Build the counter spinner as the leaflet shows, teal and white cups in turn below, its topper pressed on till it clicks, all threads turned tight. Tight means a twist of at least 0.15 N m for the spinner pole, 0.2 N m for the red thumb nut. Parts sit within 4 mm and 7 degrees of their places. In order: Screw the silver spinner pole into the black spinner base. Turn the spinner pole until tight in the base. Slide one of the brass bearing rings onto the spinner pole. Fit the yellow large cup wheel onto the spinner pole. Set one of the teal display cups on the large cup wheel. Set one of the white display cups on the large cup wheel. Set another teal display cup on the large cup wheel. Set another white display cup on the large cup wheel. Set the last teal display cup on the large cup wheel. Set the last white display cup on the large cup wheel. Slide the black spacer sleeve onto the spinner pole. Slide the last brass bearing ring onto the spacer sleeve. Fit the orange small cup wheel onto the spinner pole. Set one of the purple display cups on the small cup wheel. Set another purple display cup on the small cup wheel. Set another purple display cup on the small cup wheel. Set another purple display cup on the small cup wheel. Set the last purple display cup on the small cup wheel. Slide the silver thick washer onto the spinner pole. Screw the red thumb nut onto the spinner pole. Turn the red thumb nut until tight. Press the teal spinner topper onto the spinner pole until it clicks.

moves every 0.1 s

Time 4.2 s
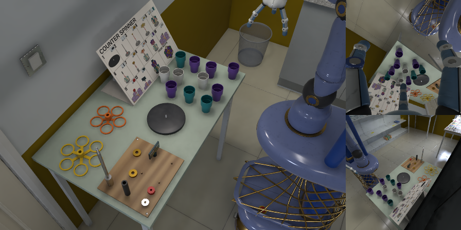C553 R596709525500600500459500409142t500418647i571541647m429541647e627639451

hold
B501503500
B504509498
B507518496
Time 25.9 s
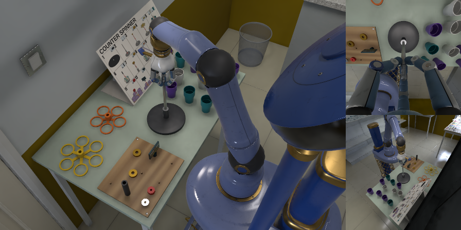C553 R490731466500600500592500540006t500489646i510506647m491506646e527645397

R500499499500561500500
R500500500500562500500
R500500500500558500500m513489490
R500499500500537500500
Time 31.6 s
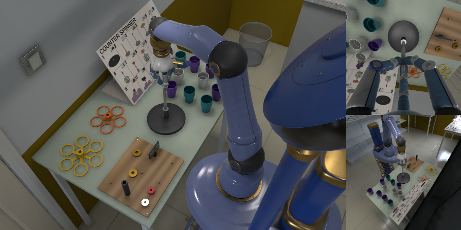C553 R490731466500600500419500441007t500488646i510505646m491506646e535644403

R501499500500562501500
R500499499500562500500
R500499500499562500500
R500499500499561500500
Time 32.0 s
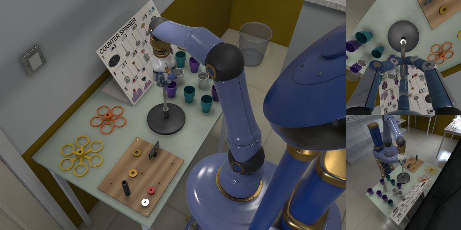C553 R490731467500600500404500527007t500489646i510505646m491507646e532644401

R500499499500562501500
R500499499500562501500i483493490m513488491
R500499499500561500500
R500499499500562500500
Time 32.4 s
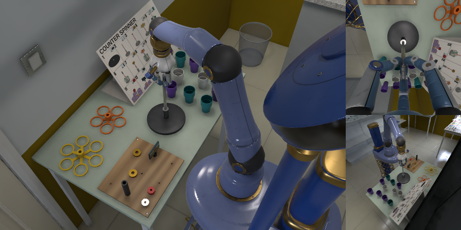C553 R490731466500600500460500592007t500489646i510505646m491506646e531645400

R500499499500562500500
R500499499500562501500
R500499500500561501500t500512494i484492490m514487490
R500499499500562500500
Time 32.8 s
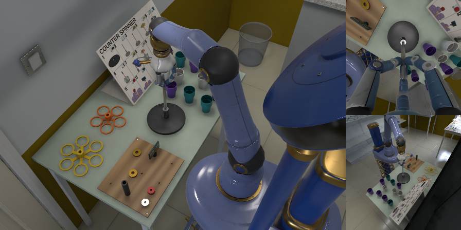C553 R490731466500600500547500588007t500489646i510506646m491506646e529645399

R500499499500562500500
R500499499500562500500e491502494
R500499499500562501500
R500499499500562500500
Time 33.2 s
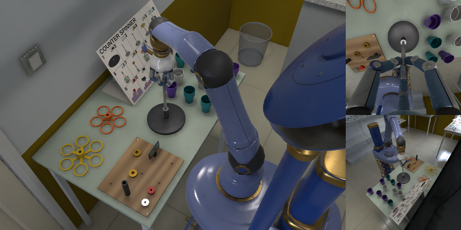C553 R490731466500600500598500518007t500489646i510505646m491506646e525646396

R500500499500562500500
R500500499500549500500
R500499499500525500500
hold
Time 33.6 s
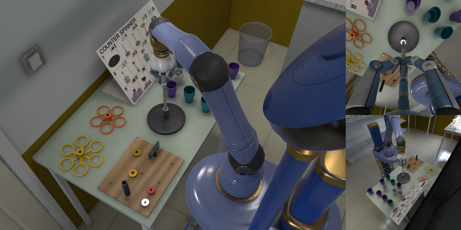C553 R490731466500600500589500454007t500489646i510505646m491506646e523646395

hold
Rt500509495i487495492m510491493
R500498500500495500500t500503499i495498498m503497498
R500499500500475500500t500499500i501500500m499500500
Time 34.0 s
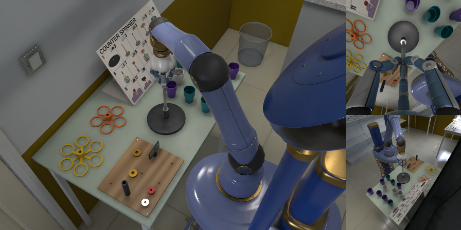C553 R490731466500600500589500455007t500488647i511505646m491506646e523646395

R500500500500452500500t500499500i501501500m499501500
R500500499500441500500t500498500i502500500m499501500
R500500500500438500500t500498500i502500500m498501500
R500500500500438500500t500496500i503501500m496502500
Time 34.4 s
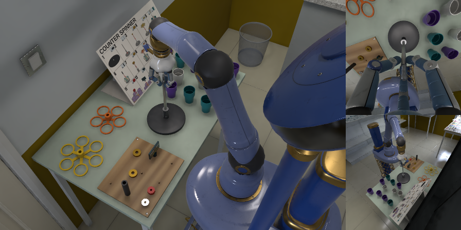C553 R490731466500600500595500530012t500486647i513507647m489507646e526646397

R500499500500438500500i503502499m496502500
R501499500500438500500
R501500500500438500500t500499500m498501500
R500500500500438500500
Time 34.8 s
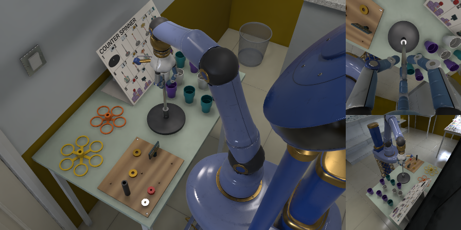C553 R490731466500600500536500593019t500483647i516509646m485509646e529645399

R500500500500438500500
R500500501501439500500
R500500501501439500500
R500499500500438499500
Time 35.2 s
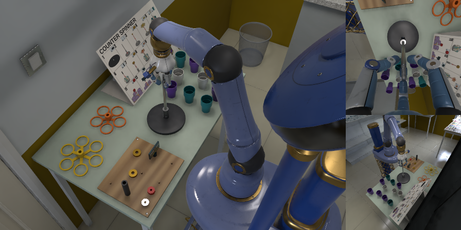C553 R490731466500600500450499586020t500482647i516509646m485509646e532644400

R500499500500438499500
R500500500500438500500
R500500500500438500500
R500500500500438499500
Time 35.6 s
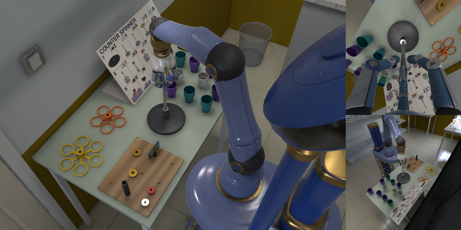C553 R490731466500600500401500514020t500482647i516509646m485509646e533644402

R500500500500439499500
R500500500500439500500
R500500500500438500500
R500500500500438500500
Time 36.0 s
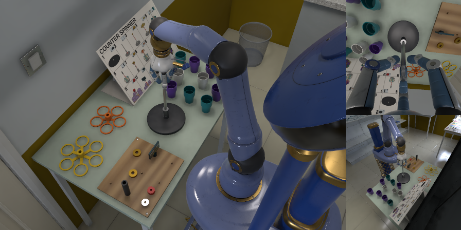C553 R490731466500600500427500432020t500482647i516509646m485509646e535644403

R500500500500438500500
R500499500501438500500
R500499500501442500500
R500500499500463500500
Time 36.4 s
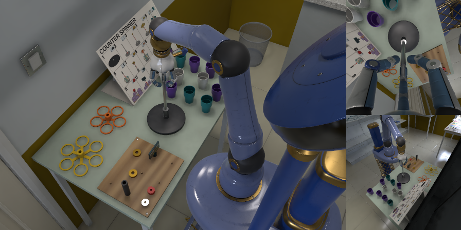C553 R490731466500600500506500400020t500482647i516509646m485509646e537644404

R500500500500486500500
hold
hold
Rt500503499i498499500m502499500
Rt500506499i496498500m504498500
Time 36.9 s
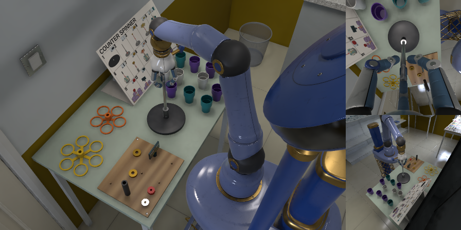C553 R490731466500600500518500402019t500483647i516509646m485509646e537644404

Rt500505500
Rt500504500i496498500m504497500
Rt500499500i496498500m504497500
Ri496498500m504497500
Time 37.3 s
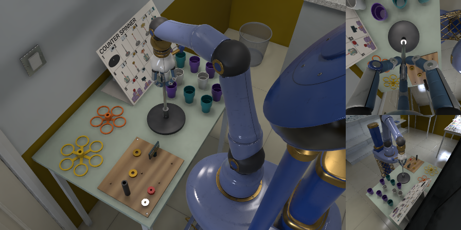C553 R490731466500600500518500402010t500487647i512507646m489506647e537644404

Rt500501500i499500500m501499500
Rt500507498i494497497m507496496
Rt500512495i488493492m512493492
Rt500514493i484491489m516491489
R501500500500504500500
R501499500500525500500
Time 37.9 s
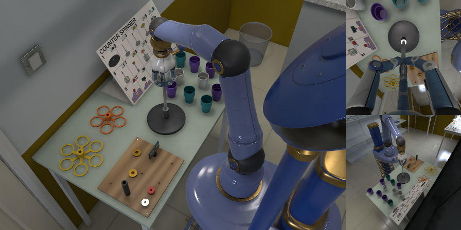C553 R490731466500600500516500401007t500488646i510506646m491505646e537644404

R500499500500547500500i486492491
R500499500500559500500
R501499499499562500500e493500495
R501500499499562500500
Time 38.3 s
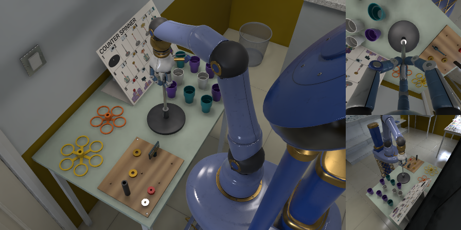C553 R490731466500600500443500418007t500489646i510505646m491506646e535644403

R500500499500562500500
R501499499500562500500
R501499499500562501500
R500500499499562501500
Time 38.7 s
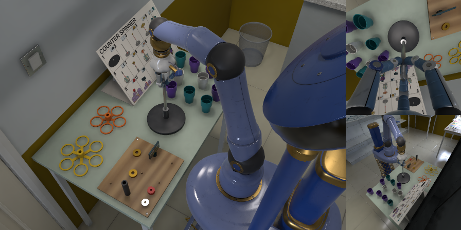C553 R490731467500600500400500493007t500489646i510505646m491506646e533644401

R500499499499562500500
R500499499499562500500
R500500499500562500500i485493491m514489490
R500500499500562500500
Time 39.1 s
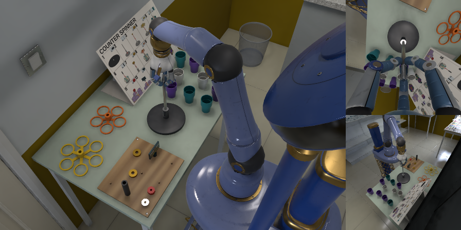C553 R490731466500600500433500574007t500489646i510506646m491507646e531645400

R500499499500562500500
R500499499500562501500
R500500499500562501500
R500500500500562500500
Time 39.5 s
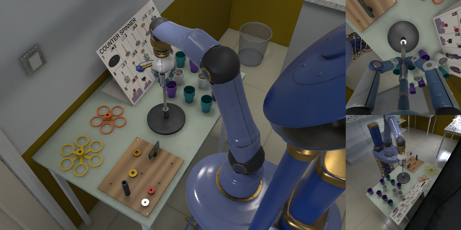C553 R490731466500600500516500599007t500489646i510506646m491507646e530645399

R500499500500562500500
R500499500500562500500i484494491m513489491
R500500500500561500500
R500500500500562500500e491502493
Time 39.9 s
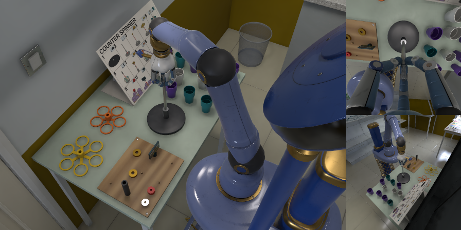C553 R490731466500600500587500550007t500489646i510506646m491506646e527645398

R500499499500562500500
R500500499500562500500
R500500500500558500500
R500499500500536500500
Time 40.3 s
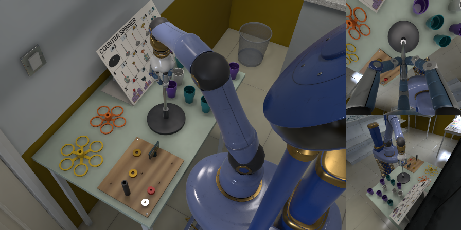C553 R490731466500600500594500465007t500489646i510506646m491506646e523646395

R500499499500514500500
hold
hold
Rt500509495i487496493m510492493
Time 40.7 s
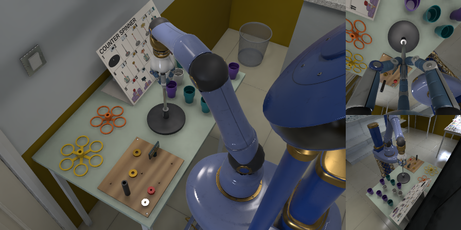C553 R490731466500600500588500453007t500489646i510506646m491506646e522647395

R501499500500495500500t500503498i496498498m503497498
R501499500500475500500t500499500i501500500m499500500
R500500500501453500500t500499500i501501500m499501500
R500500500501440500500t500499500i502501500m499502500
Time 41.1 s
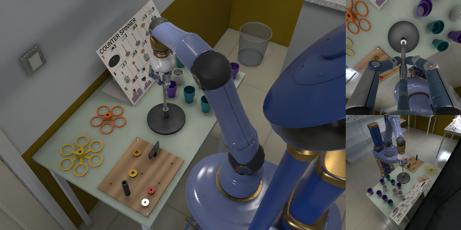C553 R490731466500600500600500497011t500487646i512508646m489507646e524646396

R500500500500438500500t500498500i502501500m499502500
R500500500500438499500t500496500i503501500m497502500
R500499500500438500500
R501499500500438500500m497501500
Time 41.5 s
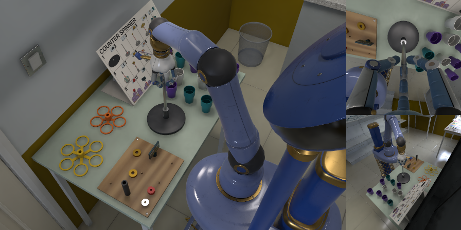C553 R490731466500600500564500577017t500483646i514509646m487509646e528645398

R501500500500438500500t500499500
R500500500500439500500t500499500i501500500m498500500
R499500500500439500500
R500499500500438500500
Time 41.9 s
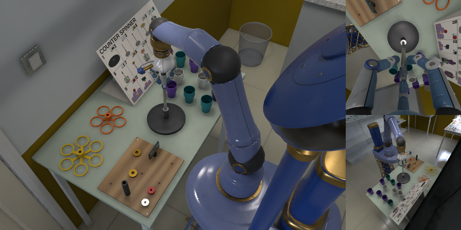C553 R490731466500600500481500598019t500482646i515509646m485509646e530645400

R500499500500438499500
R500500500500439499500
R500500500500439500500
R500500500500438500500
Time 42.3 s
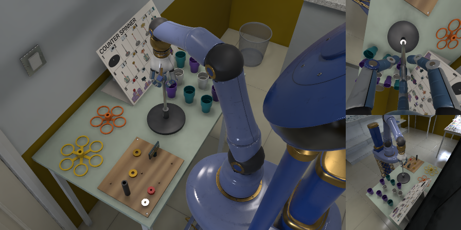C553 R490731466500600500411500547020t500482646i515509646m485509646e532644401

R500500500500438500500
R500500500500438500500
R500500500500438500500
R500500500500438500500
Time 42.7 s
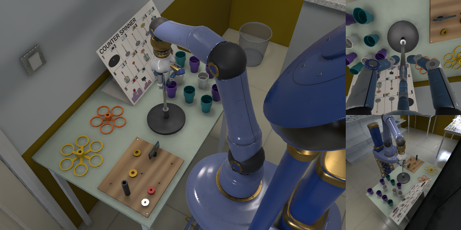C553 R490731466500600500408500460020t500482646i515509646m485509646e534644402

R500500500501438499500
R501499500501438499500
R501499500500439500500
R500500500500438500500
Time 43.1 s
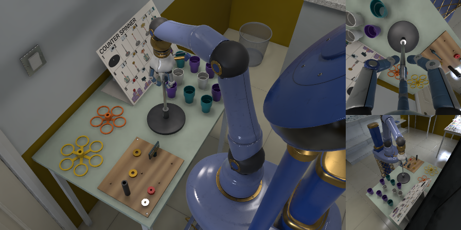C553 R490731466500600500474500403020t500482646i515509646m485509646e536644403

R500500500500442500500
R500500500500463500500
hold
hold
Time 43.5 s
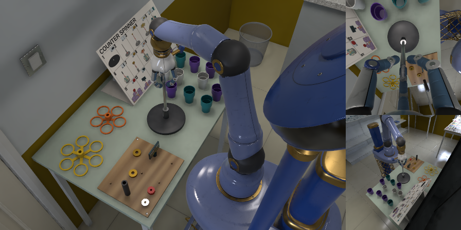C553 R490731466500600500518500402020t500482646i515509646m485509646e537644404

hold
Rt500503500i498499500m502499500
R500499500500500500500t500505500i496498500m504498500
hold
Rt500505500i496498500m504498500
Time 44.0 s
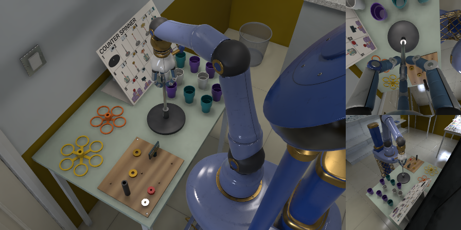C553 R490731466500600500518500402012t500486647i512507646m488507646e537644404

Rt500501500i496498500m504498500
Ri496498500m504498500
Rt500502499i499500499m501499499
Rt500507497i494496496m507496496
Rt500512494i488493492m512493492
Rt500514493i484491490m516491490
R500500500500504500500
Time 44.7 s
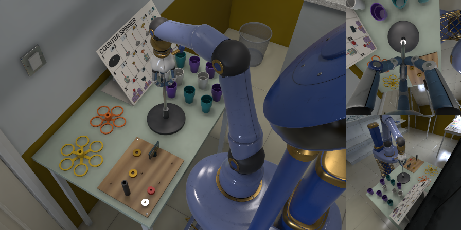C553 R490731466500600500518500402007t500488646i510505646m490506646e537644404

R500500500500522500500
R500500499500543500500m515490490
R500500499500554500500
R500500500500556500500
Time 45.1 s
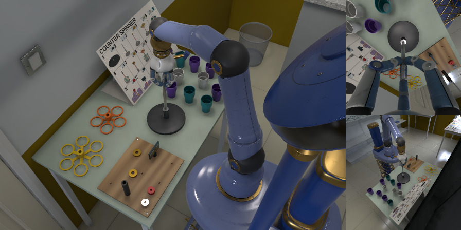C553 R490731466500600500468500405007t500489646i510505646m491506646e536644404

R500500500500556500500
R500500500500556500500
R500500500500556500500e494500495
R500500500500556501500
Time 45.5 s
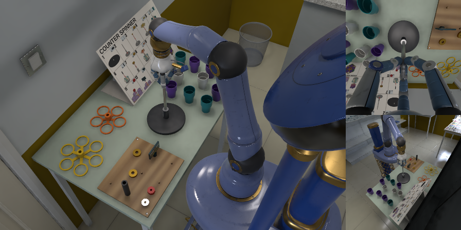C553 R490731466500600500409500458007t500489646i510505646m491506646e534644402

R500500499500556501500
R501500500499556500500
R501500500499556500500
R500500500500556500500
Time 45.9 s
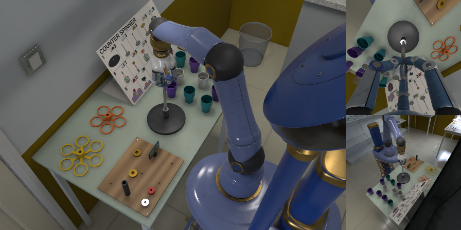C553 R490731466500600500407500537007t500489646i510505646m491506646e532644401

R500500499500556501500
R500500499500556501500
R500500499500556500500m514489490
R500500499500556500500
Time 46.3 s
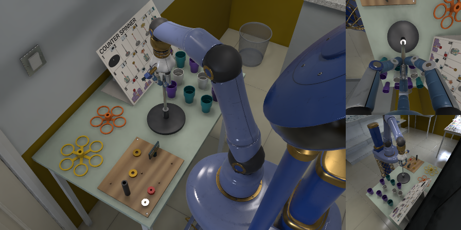C553 R490731466500600500463500593007t500489646i510505646m491506646e531645400

R500500500500556500500
R501500500500556501500
R500500499500556501500
R500500499500552500500
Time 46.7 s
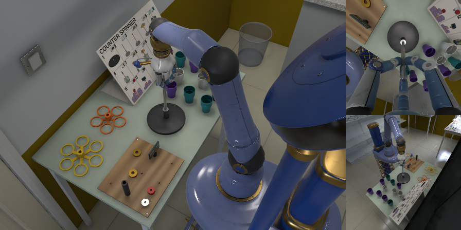C553 R490731466500600500542500591007t500489646i510505646m491506646e529645399

R500500499500534500500
R500500500500513500500i483494491m512487491
hold
Ri482495490m511485491
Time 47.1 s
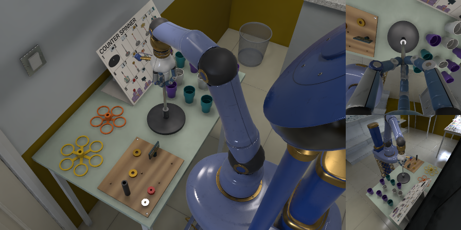C553 R490731466500600500567500574007t500489646i511504646m492508646e528645398

R500499499500500500500t500509496i486496493m508489494
Rt500503499i495499498m503496498
Rt500499500i501500500m500501500
R500499500500501500500t500499500i501501500m499501500
R500499500t500498500i501501500m498500500
R500499500500501500500t500498499i501501499m498500499
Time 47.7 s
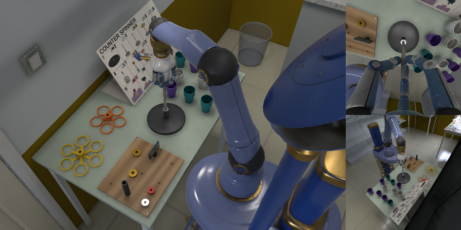C553 R490731466500600500568500574011t500487647i513505647m491509646e528645398

Rt500494500i504503500m494502500
R500500500t500489500i509507500m489504500
Rt500484501i513509501m485506501
Rt500486500i512509500m486506500
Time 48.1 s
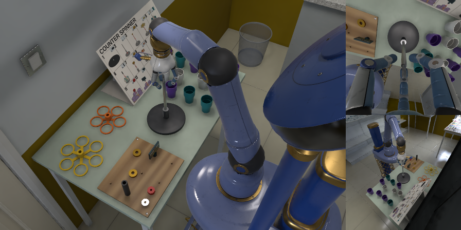C553 R490731466500600500568500573036t500473647i523512647m479513646e528645398

R500501500501500499500m490504500
R499505499506500494500
R498509498512500489500e490501486
R497512496516500485500t500499500
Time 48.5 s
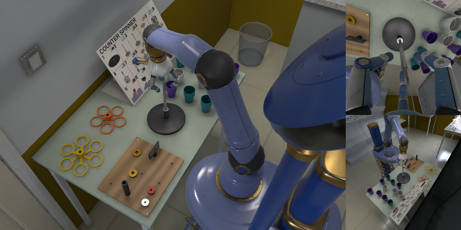C553 R490734466511599511567485572049t500467646i528516646m472516646e526645396

R497514496518500484500
R497514497518500483500
R497515497518500483500
R497518497518500484500
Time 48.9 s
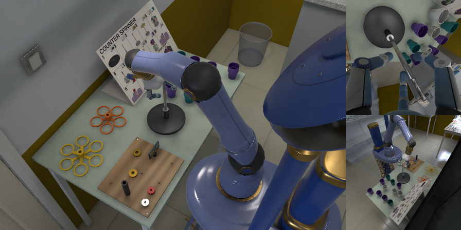C553 R489740466533588535560452564050t500467647i528516646m472516646e517648389

R497524497516500486500
R498534499511500491500
R499544499
R501548500
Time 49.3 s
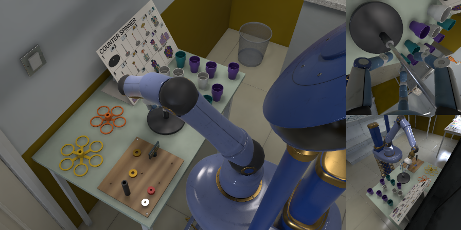C553 R489755465543578545554438557050t500467647i528516646m472516646e504656385

R501547500
R500542500
R500537499
R500529500
